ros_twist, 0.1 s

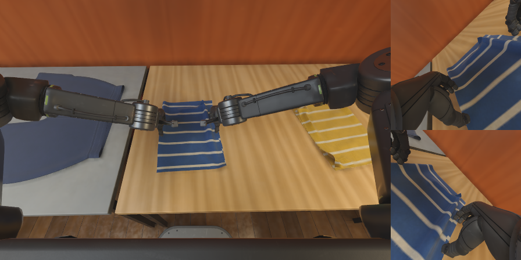R 519 -76 817, 0 0 -100, 99 13 0, 54, tips 13 6 105, 18 72 106, 3 73 105, -10 73 102, -23 75 92. L 505 129 817, 0 0 -100, -100 -5 0, 54, tips 13 -6 105, 18 -72 105, 3 -73 105, -11 -73 102, -23 -75 92. Base. Head 0 54. Camera 127 0 1327, 58 0 -82, 0 -100 0

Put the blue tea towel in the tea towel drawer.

right_twist: {linear: {x: 0.000, y: 0.001, z: -0.041}, angular: {x: 0.04, y: 0.01, z: 0.00}}
right_gripper: {position: 0.054}
right_thumb: {thumb_x: 0.000, thumb_y: 0.000, thumb_z: 0.000}
right_index: {index_x: 0.000, index_y: 0.000, index_z: 0.000}
right_middle: {middle_x: 0.000, middle_y: 0.000, middle_z: 0.000}
right_ring: {ring_x: 0.000, ring_y: 0.000, ring_z: 0.000}
right_little: {little_x: 0.000, little_y: 0.000, little_z: 0.000}
left_twist: {linear: {x: -0.003, y: -0.001, z: -0.044}, angular: {x: 0.00, y: 0.00, z: 0.00}}
left_gripper: {position: 0.054}
left_thumb: {thumb_x: 0.000, thumb_y: 0.000, thumb_z: 0.000}
left_index: {index_x: 0.000, index_y: 0.000, index_z: 0.000}
left_middle: {middle_x: 0.000, middle_y: 0.000, middle_z: 0.000}
left_ring: {ring_x: 0.000, ring_y: 0.000, ring_z: 0.000}
left_little: {little_x: 0.000, little_y: 0.000, little_z: 0.000}
cmd_vel: {linear: {x: 0.000, y: 0.000}, angular: {z: 0.00}}
head: {pan: 0.00, tilt: 0.00}
